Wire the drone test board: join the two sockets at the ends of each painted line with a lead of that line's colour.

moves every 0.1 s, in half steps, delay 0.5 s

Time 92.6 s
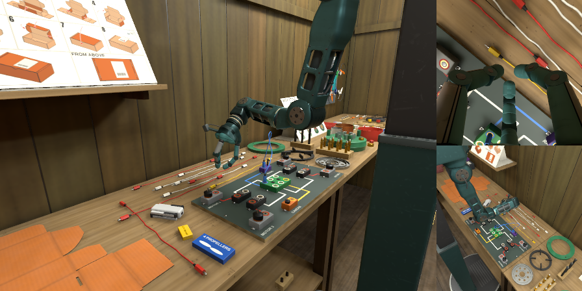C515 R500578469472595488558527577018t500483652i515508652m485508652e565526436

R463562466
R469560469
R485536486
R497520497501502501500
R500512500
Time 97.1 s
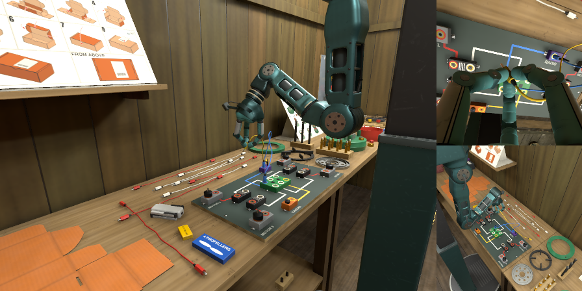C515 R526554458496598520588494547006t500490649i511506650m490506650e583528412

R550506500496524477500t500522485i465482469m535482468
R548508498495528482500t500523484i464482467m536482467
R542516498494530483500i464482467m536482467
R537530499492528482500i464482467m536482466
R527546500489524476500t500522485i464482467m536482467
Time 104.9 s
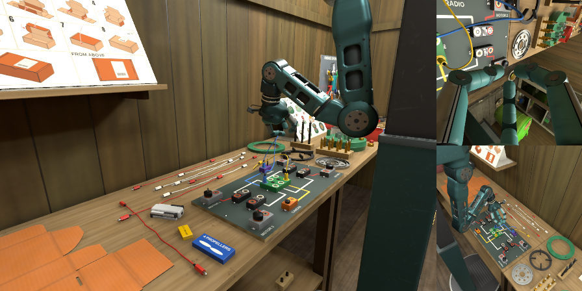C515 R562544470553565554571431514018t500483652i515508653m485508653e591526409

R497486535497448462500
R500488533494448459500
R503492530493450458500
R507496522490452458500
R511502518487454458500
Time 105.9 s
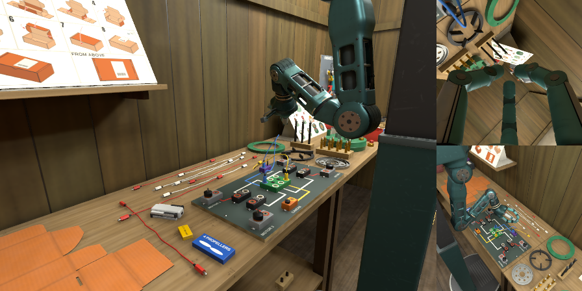C515 R564533494516541590485411543018t500483652i515509653m485509653e588526405

R504514520491456454500
R502514524494454454500
R501518525495456455500
R500524524497456453500
R497528527498456452500
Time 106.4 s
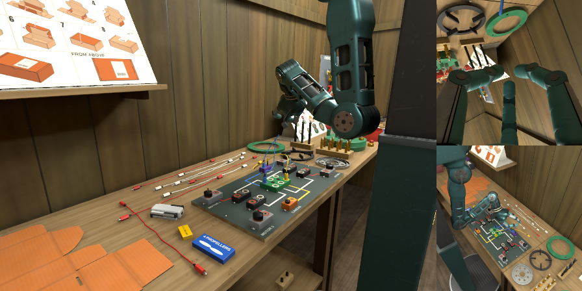C515 R567537497499552586438433540018t500483652i515509653m485509653e586526403

R491534533495458452500
R483542539488460454500
R473552543483462454500
R464560545477464454500
R454564544471466454500
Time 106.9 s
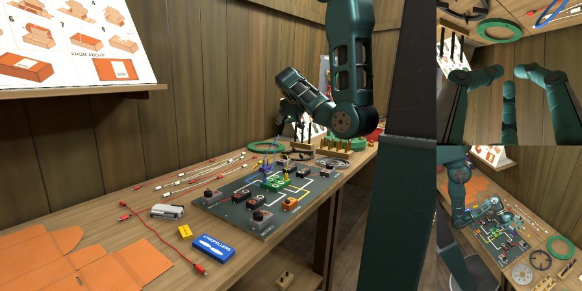C515 R567542502488559580406467511018t500483652i515509653m485509653e585526403

R448566542469466455500
R449570537467466456500
R449570532467466459500
R454566526466468457500
R460562520466468457500
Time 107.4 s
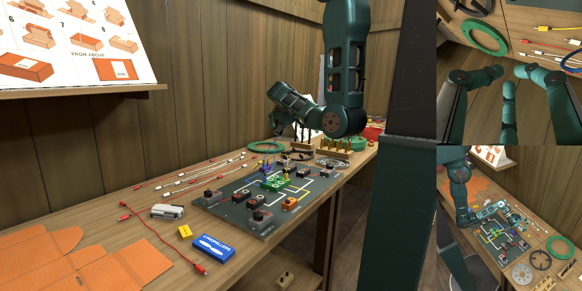C515 R562554512489573567403507477018t500483652i515509653m485509653e581528412

R471554514469474463500
R479540508475480471500
R489524503484486479500
hold
hold
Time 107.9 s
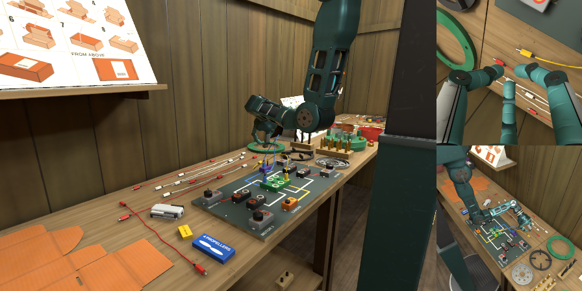C515 R550572520505591542423530444018t500483652i515509653m485509653e569527431

hold
hold
R498534493499498501500
R499564486499496501500
R501562487
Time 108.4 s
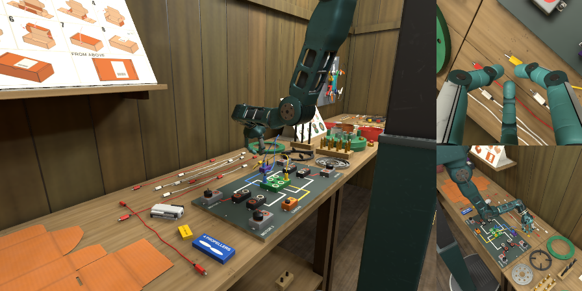C515 R546581522522594526441534427018t500483652i515509653m485509653e561524441

R501538499
R500520503
R501514501
R504508504
R507508507
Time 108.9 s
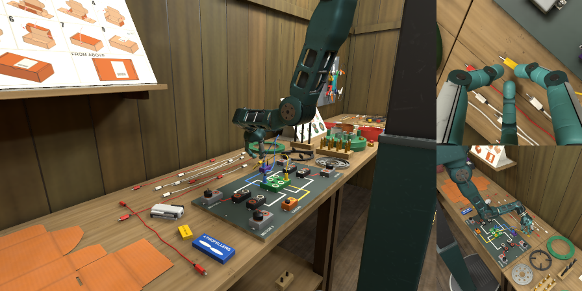C515 R546588521521594526442533426018t500483652i515509653m485509653e561524440

R509508511t500499501
R510510512t500500502i497498500m503498500
R507510510t500498501i495497500m505497500
R506508505i498499500
R506508505t500505498i493496496m507496496
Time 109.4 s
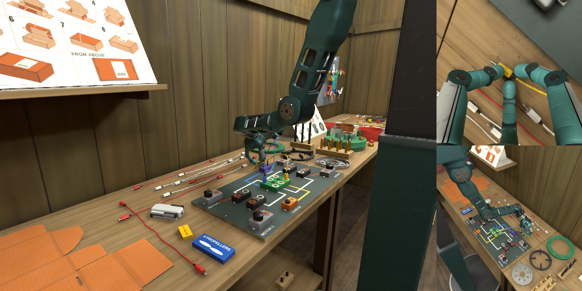C515 R546593521521594527442534426017t500484652i515509653m485509653e561524442

Rt500507497i493496495
R506506503i492495495m508495495
R504502501t500506498i491494495m509495495
R503496500t500507497i490494494m510494494
R501490499t500508497i489493494m511493494
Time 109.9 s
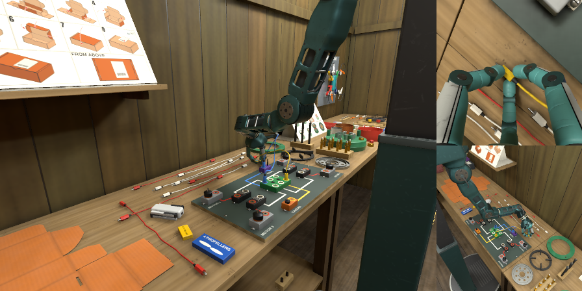C515 R547593523520594527442534426014t500484652i513507653m488507653e560523443

R501476499t500509496i488493493m512493493
R500464500i487492492m513492492
R501456501i486491491m514492491
R500456500t500508496i485491491m515491491
R501470499i484491490m516491490
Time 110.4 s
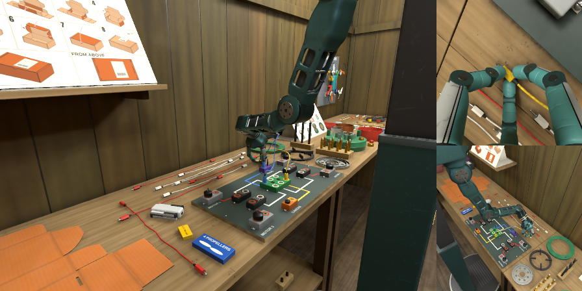C515 R548593523520594527442534426012t500486651i512507652m488507652e561523443

R500488500t500509495i483490489m517491489
Rt500510495i482490489m518490489
Rt500510494i481489488m519490488
Rt500511494i480489487m520489487
Rt500512494i479488487m521489486
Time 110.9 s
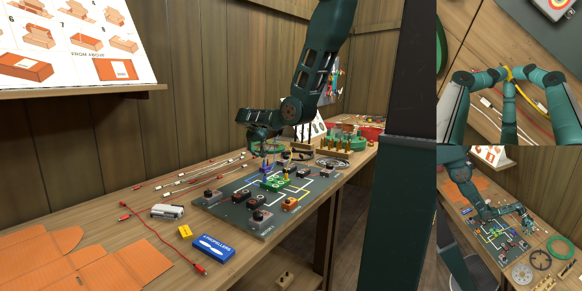C515 R548584523520594526442533426009t500488650i512507651m489506651e562524441

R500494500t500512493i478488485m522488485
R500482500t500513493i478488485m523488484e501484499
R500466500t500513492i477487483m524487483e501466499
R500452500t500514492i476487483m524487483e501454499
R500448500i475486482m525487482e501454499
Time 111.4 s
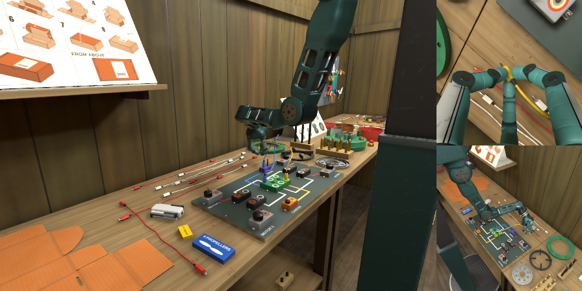C515 R548583523520594526442533426008t500489650i511506651m489506651e562524441

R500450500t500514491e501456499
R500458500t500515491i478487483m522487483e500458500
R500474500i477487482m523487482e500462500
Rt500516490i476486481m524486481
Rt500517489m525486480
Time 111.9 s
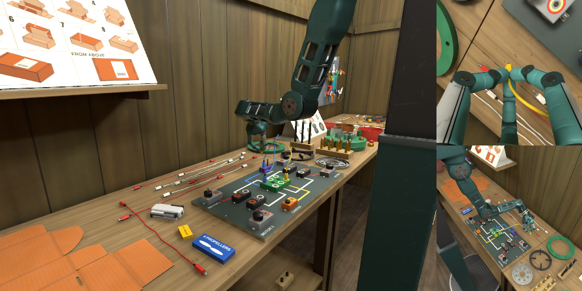C515 R548576523520594526442533426000t500492649i507504649m493504649e563519441

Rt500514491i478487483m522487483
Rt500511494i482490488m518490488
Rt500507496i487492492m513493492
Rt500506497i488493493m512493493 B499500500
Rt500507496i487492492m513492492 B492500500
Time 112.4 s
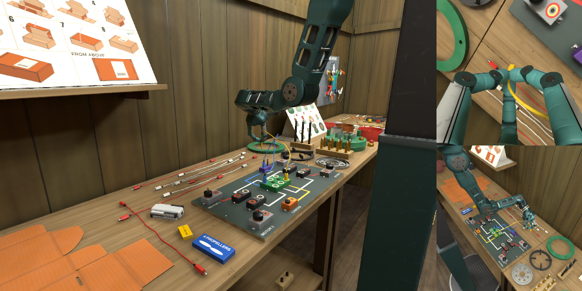C515 R548568523520594526442533426000t500492648i507504649m493504649e562509441

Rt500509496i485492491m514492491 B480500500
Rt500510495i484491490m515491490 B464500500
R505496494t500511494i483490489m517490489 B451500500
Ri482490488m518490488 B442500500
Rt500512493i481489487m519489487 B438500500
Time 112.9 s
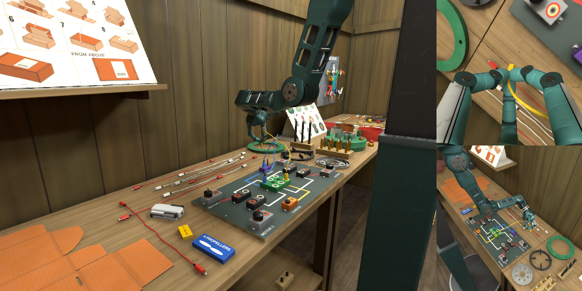C515 R548568523520594526442533426001t500492649i508504649m493504650e563510441

Rt500513492i480488486m520489486 B438500500
Rt500514492i479488485m521488485 B442500499
Rt500515491i478487484m522488484 B450500499
Ri477487483m523487483 B462500500
Rt500516490i476486482m523486482 B476500500
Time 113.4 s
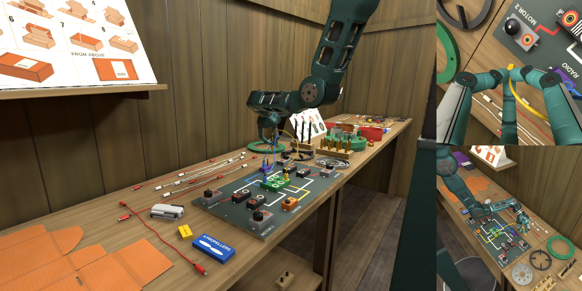C515 R561568510521594526442533426000t500492650i508504650m493504650e576510427

Rt500517489i476486481m524486481
Rt500518489i475485480m525485480
Rt500519488i474485479m526485479
Ri473484478m527485478
Rt500516489i476486481m524486481
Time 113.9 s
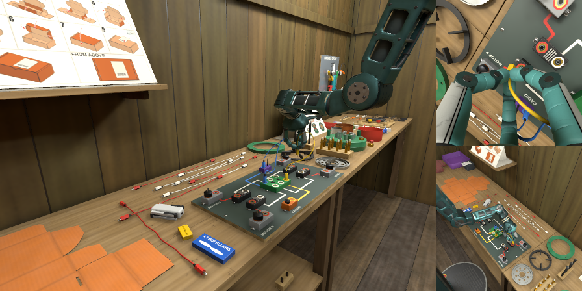C515 R582568490520594526442533426000t500492650i507504650m493504650e595510408

Rt500513492i480489486m519489486
Rt500509495i485491490m515492490
Rt500508496i486492491m514492491
Rt500509495i485491490m515491490
Rt500511494i483490489m516491489
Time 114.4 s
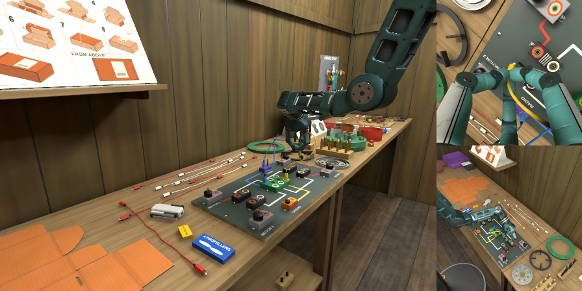C515 R582568489521594526442533426000t500493650i507504650m493504650e597510406

Ri482490488m517490488
Rt500512493i481489487m518489487
R500482497497500503500t500513492i480489486m519489486
R498460496492502509500t500514492m520488486
R491440481484504515500t500514491i479488484m521488484
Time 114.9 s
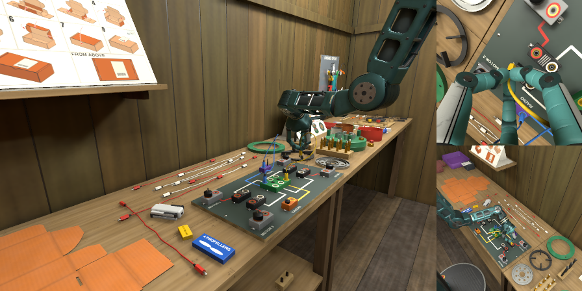C515 R583568489520594526442533426000t500492650i508504650m493504650e597510406

R484432458477504519500t500515491i478487484m522487484
R473446432475504521500t500516490i477487483m523487483
R467470412475504521500i476486482m524486482
R462490400477504519500t500517489i475486481m524486481
R459496400477504519500t500514492i480488485m520488485
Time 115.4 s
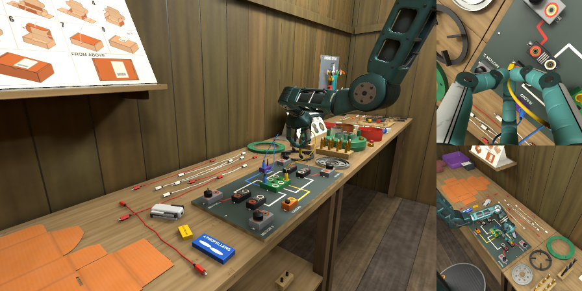C515 R582564488518595524441530425000t500492650i508504650m493504650e597510406

R459500400477506519500t500510495i484491490m515491490
R459502400477506519500t500506497i489494494m511494494
R461506401477504519500t500503498i492496496m507496496
R461510401478504521500t500505498i491495495m509495495
R461518401478504521500t500506497i490494494m510494494
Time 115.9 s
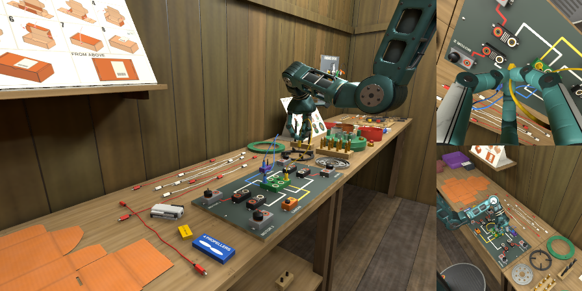C515 R575553470501600504435504424000t500492650i507504650m493504650e599511401

R462522402477504519500t500507496i488493493m511493493
R462534408475504521500t500508496i487493492m513493492
R466550416475506521500i486492491m514492491
R476574440478504518500t500509495i485491491
R487592467484504515500t500510495i484491490m515491490
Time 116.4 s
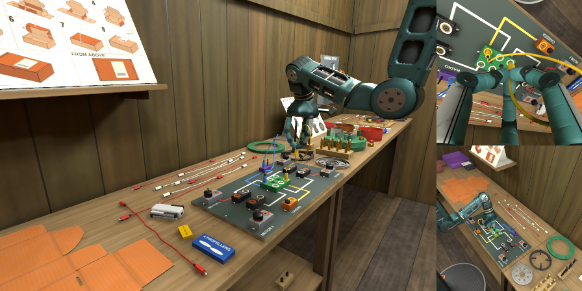C515 R564554444484598486434479428001t500492651i508505651m492504651e604513392

R495588487491502510500t500511494i483490489m516490489
R500568497
R501540501t500507496i489493493m511493493
Rt500503499i493496497m507496497
Rt500504498i492495496m508496496
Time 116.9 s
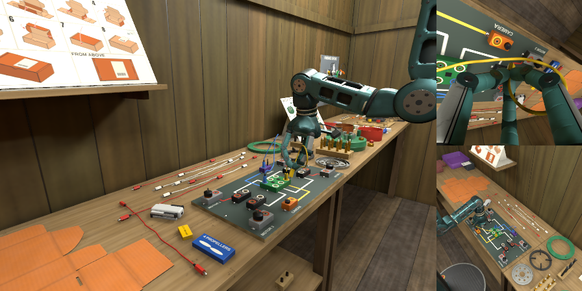C515 R555565422467589468437455437000t500492651i508504651m493504651e611514385

Rt500503499i493496497m507496497
Rt500504498i492495496m508495496
R499484501t500505497i491495494m509495494
R496462502500502500500t500507497i489494494m511494494
R485438508500504500500t500507496i488493493m512493493
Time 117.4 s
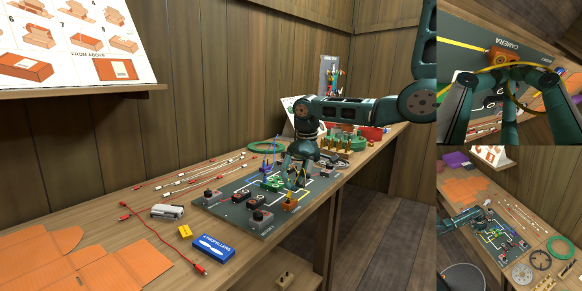C515 R554579420463586465439449440001t500492651i508505651m492504651e612514384

R472422515500504500500t500506497i490494494m509495494
R452424529500504500500t500503499i494496497m506497497
R436438536
R436458536499502499500
R449472532499502499500
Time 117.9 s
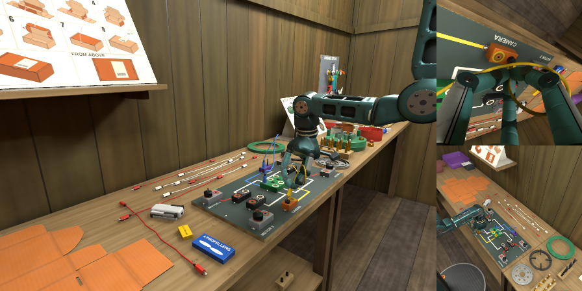C515 R554576420463586465438449440001t500492651i508505652m492504652e612514384

R470486518t500504498m507496496
Ri493496496
hold
hold
hold
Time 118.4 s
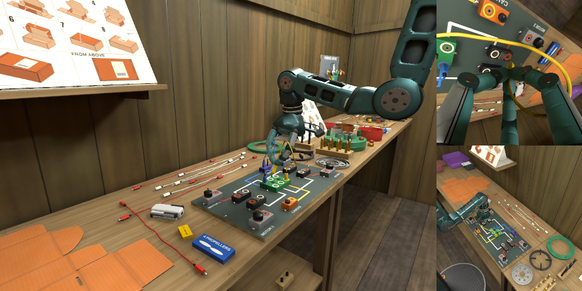C515 R542559427462586467436449442001t500492652i508505652m492504652e601513393

B502500500
B511500500
B526500500
B541500500
B552500500
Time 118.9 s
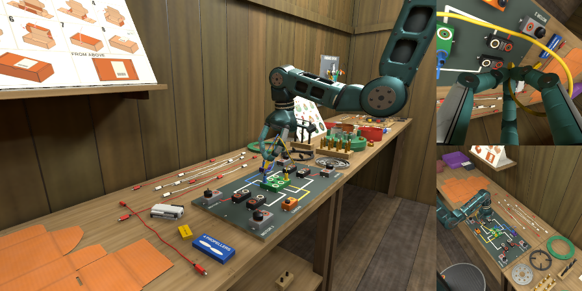C515 R538557429462586466436449443001t500492652i508505652m492504652e597512396

B560500500
B563500500
B561500500
B554500500
B545500500
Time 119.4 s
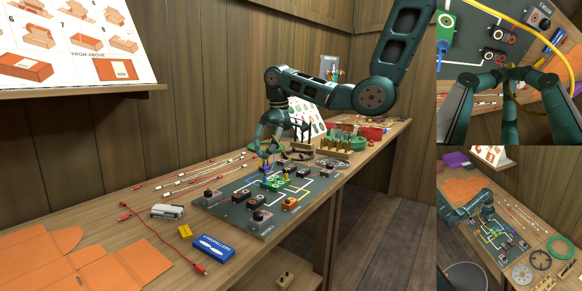C515 R533557435462586467436449442001t500492652i508505652m492504652e591512403

B532500500
B516500500
R504498496501502501500
hold
hold
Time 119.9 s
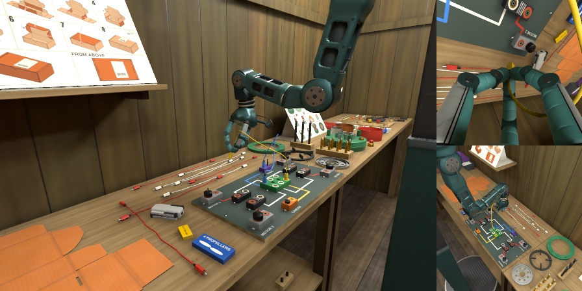C515 R510558458462586466436449443001t500492652i508505652m492504652e570512424

hold
R496502504
hold
hold
hold
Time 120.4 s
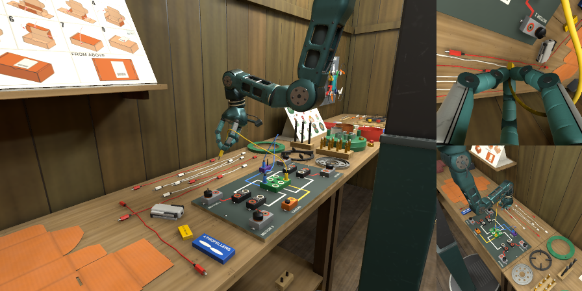C515 R505558464462586467435449443001t500492652i508505652m492504652e564512430

R485496508
R467502518
R459534524499502501500
R467574521500506500500
R482598511
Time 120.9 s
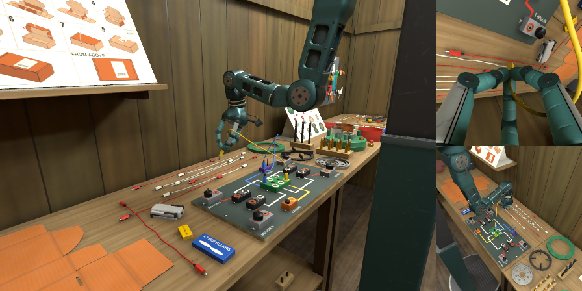C515 R504558464462586467435449443001t500492652i508505652m492504652e564512430

R494600503501504501500
R501584499
R503562500
R500534500
hold
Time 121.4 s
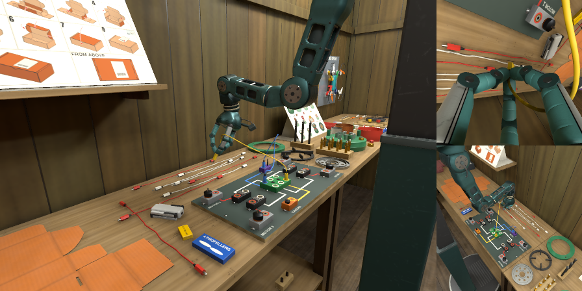C515 R498565468461586467435449444001t500492652i508505652m492504652e559510434

hold
hold
hold
hold
R501506501
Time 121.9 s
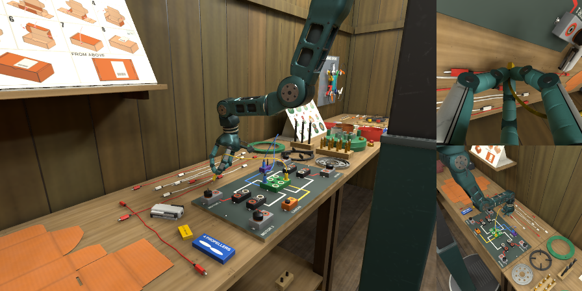C515 R497583468460586468434449445001t500492652i508505652m492504652e558510435

R503514503
R509518508
R513518512
R515520514
R515522511
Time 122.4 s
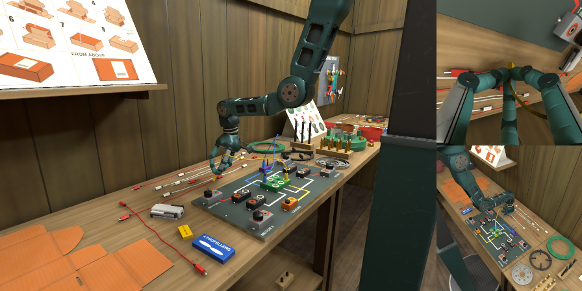C515 R497583468460586468434449445001t500492652i508505652m492504652e558510435

R513524509t500505498i492495496m508495496
R510524507i492495495m508495495
R506516503t500501499i496498497m504498497
Rt500493500i504502499m496503499
R500502500t500488500i510506500m490506500
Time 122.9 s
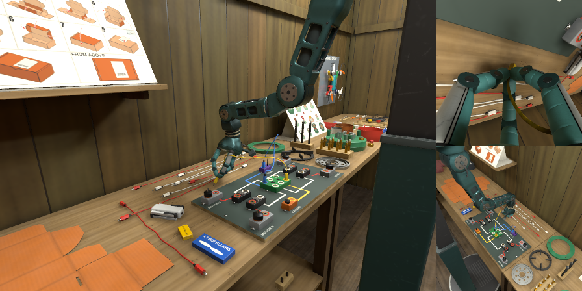C515 R500588470460586468434449445001t500492652i508505652m492504652e558509437

Rt500489500i511506501m489506501
hold
Rt500495501i503502501
Rt500496502
R500498500t500496502
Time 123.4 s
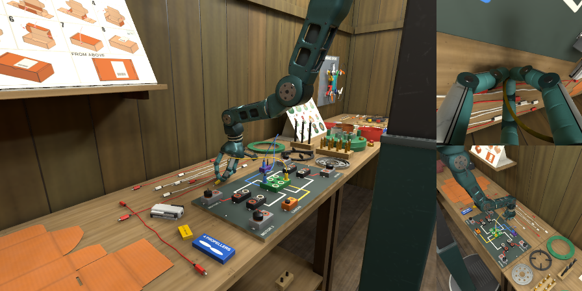C515 R502592472460586468434449445004t500489652i508505651m492505651e558509438

R500490500
R500478500t500496502
R500466500t500499501
R500458500t500501500
R500454500t500502499
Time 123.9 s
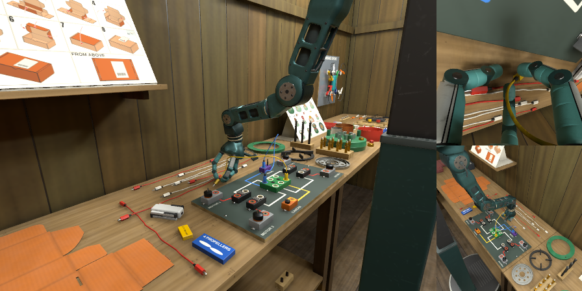C515 R502592472460586468434449445025t500481651i519511652m481511652e557509438

R500456500
R500472500
hold
hold
hold
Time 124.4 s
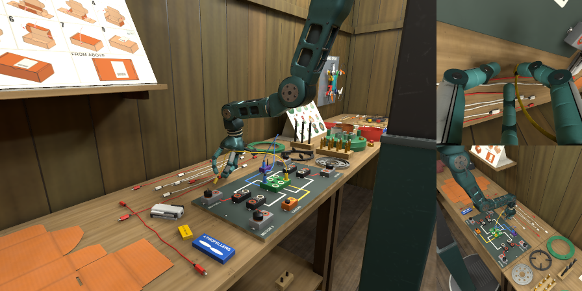C515 R502586472460586469434449445028t500477653i519511653m481511652e559510436

hold
hold
hold
hold
R515476514
